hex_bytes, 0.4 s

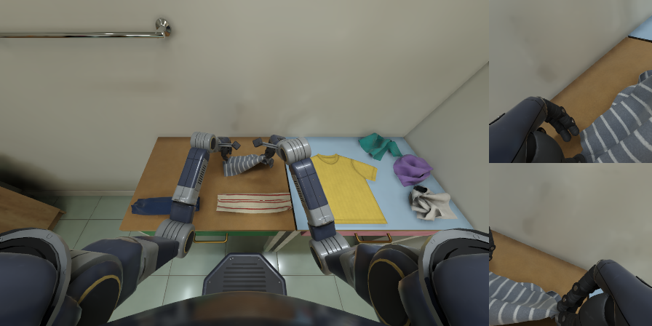R 101 540 432, -20 97 12, 14 -10 99, 0, tips 15 35 125, 24 45 124, 7 48 125, -10 43 56, -22 42 51. L -81 608 477, 10 99 -2, -17 0 -99, 24, tips 15 -27 124, 23 -66 125, 6 -66 126, -10 -41 65, -21 -40 59. Base. Head 0 54. Camera 1448, 0 82 58, 100 0 0

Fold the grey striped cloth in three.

800800800800800800FE88008008008008008008008008008008008008008008008457968797FB7CE76ED218017F080380081A8028008107FC80080080080480880C800800800800800
